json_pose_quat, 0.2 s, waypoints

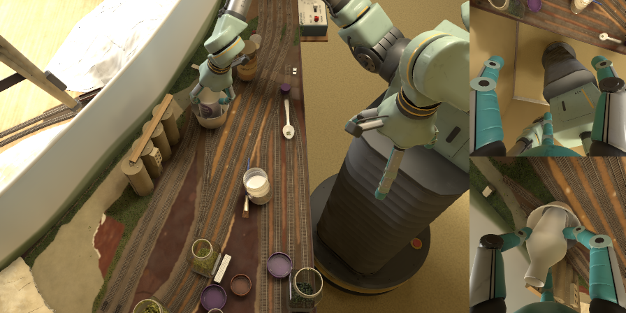R 377 -507 1067, 8 -25 -97, 64 75 -14, 59, tips 0 -36 146, 31 18 146, -36 19 146. L 364 -4 1358, 0 0 -100, 0 -100 0, 142, tips 0 82 147, 71 -41 147, -71 -41 147. Camera 801 89 2031, -31 -37 -88, -73 69 -3
{"right": {"position": [0.377, -0.507, 1.067], "rotation": [0.079, 0.336, 0.933, -0.103], "gripper": 0.059, "thumb": [0.000, -0.036, 0.146], "index": [0.031, 0.018, 0.146], "middle": [-0.036, 0.019, 0.146]}, "left": {"position": [0.364, -0.004, 1.358], "rotation": [0.000, -1.000, -0.001, 0.001], "gripper": 0.142, "thumb": [0.000, 0.082, 0.147], "index": [0.071, -0.041, 0.147], "middle": [-0.071, -0.041, 0.147]}}

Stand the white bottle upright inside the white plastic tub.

{"right": {"position": [0.378, -0.508, 1.067], "gripper": 0.058, "thumb": [0.000, -0.037, 0.146], "index": [0.032, 0.019, 0.146], "middle": [-0.037, 0.020, 0.146]}}
